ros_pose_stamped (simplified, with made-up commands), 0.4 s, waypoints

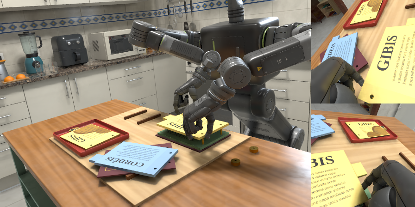R 367 -7 57, 28 20 -94, 67 -74 4, 19, tips 14 23 124, 14 71 125, 7 44 67, -10 41 60, -21 41 54. L 495 164 57, -10 -10 -99, -68 74 -1, 21, tips 14 -21 124, 14 -70 126, 7 -44 67, -10 -42 59, -21 -41 54. Base. Camera 1058 671 395, -61 -74 -29, -75 65 -12
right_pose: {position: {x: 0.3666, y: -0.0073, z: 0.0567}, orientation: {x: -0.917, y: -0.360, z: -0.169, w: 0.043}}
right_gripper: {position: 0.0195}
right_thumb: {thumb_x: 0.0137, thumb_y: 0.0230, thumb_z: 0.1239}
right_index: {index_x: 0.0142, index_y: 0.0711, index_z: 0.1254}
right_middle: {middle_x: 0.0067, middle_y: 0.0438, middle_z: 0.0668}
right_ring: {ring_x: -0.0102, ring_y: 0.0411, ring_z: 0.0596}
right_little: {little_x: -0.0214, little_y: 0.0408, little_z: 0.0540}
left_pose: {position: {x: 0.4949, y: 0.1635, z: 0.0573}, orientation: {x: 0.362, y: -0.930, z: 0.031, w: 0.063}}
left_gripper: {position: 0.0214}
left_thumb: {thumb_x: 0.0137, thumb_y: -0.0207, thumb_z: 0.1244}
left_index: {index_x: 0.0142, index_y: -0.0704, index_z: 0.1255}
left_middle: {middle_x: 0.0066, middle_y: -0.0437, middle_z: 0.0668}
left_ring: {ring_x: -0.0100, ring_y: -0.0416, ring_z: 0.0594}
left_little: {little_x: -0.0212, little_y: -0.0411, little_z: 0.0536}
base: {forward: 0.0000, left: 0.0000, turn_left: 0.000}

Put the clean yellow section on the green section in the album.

right_pose: {position: {x: 0.3676, y: -0.0063, z: 0.0499}, orientation: {x: -0.916, y: -0.360, z: -0.171, w: 0.043}}
right_gripper: {position: 0.0050}
right_thumb: {thumb_x: 0.0160, thumb_y: 0.0276, thumb_z: 0.1232}
right_index: {index_x: 0.0151, index_y: 0.0648, index_z: 0.1244}
right_middle: {middle_x: 0.0067, middle_y: 0.0439, middle_z: 0.0667}
right_ring: {ring_x: -0.0104, ring_y: 0.0412, ring_z: 0.0593}
right_little: {little_x: -0.0209, little_y: 0.0401, little_z: 0.0542}
left_pose: {position: {x: 0.4935, y: 0.1617, z: 0.0485}, orientation: {x: 0.361, y: -0.930, z: 0.032, w: 0.064}}
left_gripper: {position: 0.0064}
left_thumb: {thumb_x: 0.0174, thumb_y: -0.0280, thumb_z: 0.1234}
left_index: {index_x: 0.0155, index_y: -0.0648, index_z: 0.1245}
left_middle: {middle_x: 0.0066, middle_y: -0.0438, middle_z: 0.0673}
left_ring: {ring_x: -0.0101, ring_y: -0.0416, ring_z: 0.0593}
left_little: {little_x: -0.0207, little_y: -0.0411, little_z: 0.0534}
base: {forward: -0.0001, left: 0.0000, turn_left: 0.000}
